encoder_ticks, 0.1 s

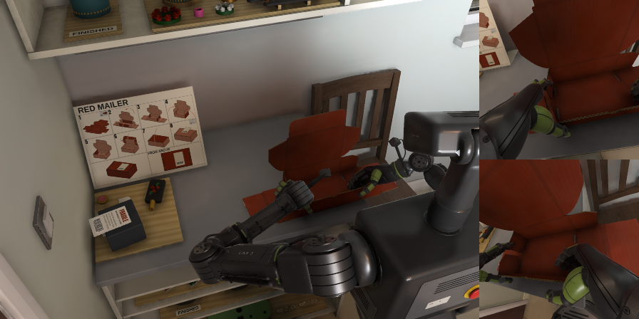R joints 14 30 -12 110 66 -74 58, 440 -112 835, -23 85 -48, 90 -1 -44, 49, tips 15 8 124, 23 72 124, 4 72 126, -13 76 122, -27 85 110. L joints 49 43 -67 124 29 -75 95, 444 74 829, 3 -42 -91, -98 -20 6, 96, tips 14 -12 127, 23 -132 107, 2 -133 108, -13 -131 105, -30 -124 85. Torso joints 364. Base. Camera -335 487 1794, 72 -19 -66, -29 -96 -3
2207,2393,1912,3299,2799,1201,2704,49,15,8,124,23,72,124,4,72,126,-13,76,122,-27,85,110,2603,2535,1281,3462,2374,1192,3130,96,14,-12,127,23,-132,107,2,-133,108,-13,-131,105,-30,-124,85,364,0,0,2048

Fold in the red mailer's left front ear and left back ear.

2155,2408,1948,3319,2812,1256,2634,62,14,8,124,21,84,125,4,84,125,-12,85,122,-28,90,109,2603,2535,1282,3461,2377,1192,3129,96,12,-7,126,22,-132,106,3,-131,109,-13,-131,105,-31,-125,83,364,0,0,2048
